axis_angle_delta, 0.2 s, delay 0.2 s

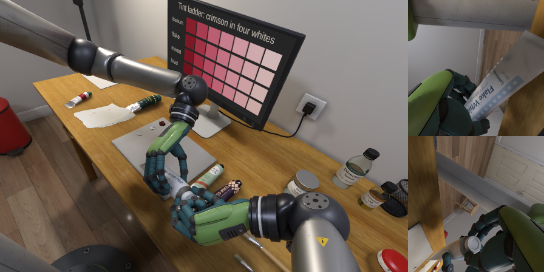R 425 -98 165, -15 92 -36, -92 -27 -30, 23, tips 15 26 125, 24 64 126, 6 64 125, -10 40 66, -21 39 60. L 414 -35 138, 4 -70 -72, 100 9 -3, 40, tips 16 -20 124, 21 -75 125, 4 -75 125, -12 -72 122, -28 -71 109. Camera 324 -261 520, 41 61 -68, 89 -44 13

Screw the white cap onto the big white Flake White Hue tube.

right position: 0.0 0.0 0.0; gripper: 0.6; thumb: 0.1 1.4 -0.4; index: -0.1 -0.7 -0.3; middle: 0.0 -0.3 -0.1; ring: 0.0 0.0 -0.3; little: 0.1 0.0 -0.3
left position: 0.0 0.0 0.0; rotation: 0.94 0.35 0.05 0.1; gripper: 2.5; thumb: -0.1 -2.2 -0.6; index: 0.0 1.2 -0.2; middle: 0.0 0.7 -0.2; ring: 0.0 0.3 -0.1; little: 0.0 0.0 0.0
